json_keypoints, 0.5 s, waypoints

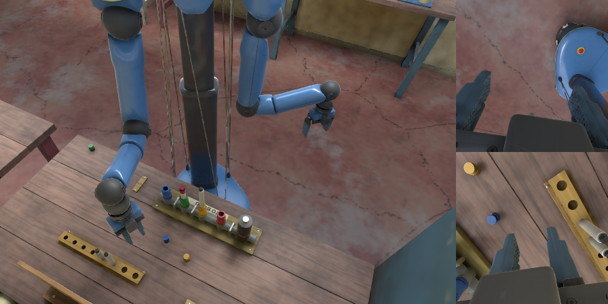R 560 -219 170, 15 12 -98, 61 -79 0, 35. L 105 500 142, 0 0 -100, 26 -97 0, 94. Base. Camera 981 23 1135, -61 7 -79, 7 100 3
{"right": {"points": [541.5, -233.0, 288.1, 542.9, -197.1, 170.4, 576.4, -240.8, 170.3]}, "left": {"points": [105.0, 499.8, 262.0, 120.3, 445.0, 141.9, 90.5, 555.1, 142.1]}, "base": [0.0, 0.0, 0.000]}

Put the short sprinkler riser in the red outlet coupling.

{"right": {"points": [551.0, -379.5, 231.9, 557.7, -338.5, 116.0, 592.9, -380.8, 116.2]}, "left": {"points": [105.1, 499.6, 262.0, 120.2, 444.9, 141.9, 90.5, 555.0, 142.1]}}
